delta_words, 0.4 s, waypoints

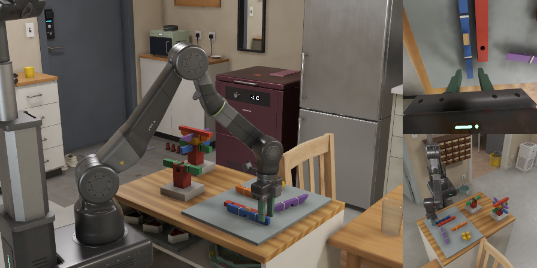R 201 725 1480, 0 100 0, 67 0 74, 36. Base. Camera 770, 0 29 96, 100 1 0

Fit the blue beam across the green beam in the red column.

R down 15 B500500500
